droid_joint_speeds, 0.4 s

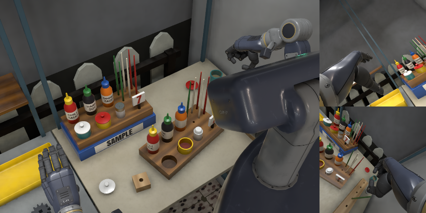R joints 100 47 -35 102 67 -101 -27, 313 -528 278, 10 2 -99, 99 -5 10, 12, tips 17 28 106, 17 66 108, 6 44 74, -10 40 66, -21 39 59. L joints -46 -9 41 111 82 -24 -71, 507 79 255, 75 -43 -50, -43 25 -87, 96, tips 15 12 123, 21 -106 124, 4 -106 125, -13 -107 122, -28 -104 102. Torso joints 640. Base. Camera 2 336 1070, 39 -54 -75, -81 -59 0

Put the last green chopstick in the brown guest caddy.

[-0.08, -0.25, 0.45, -0.05, -0.46, -0.10, -0.13, 0.88, 0.000, 0.000, 0.000, 0.000, 0.000, 0.000, 0.000, 0.000, 0.000, 0.000, 0.000, 0.000, 0.000, 0.000, 0.000, 0.00, 0.00, 0.00, 0.00, 0.00, 0.00, 0.00, 0.00, 0.000, 0.000, 0.000, 0.000, 0.000, 0.000, 0.000, 0.000, 0.000, 0.000, 0.000, 0.000, 0.000, 0.000, 0.000, -0.001, 0.000, 0.000, 0.000]
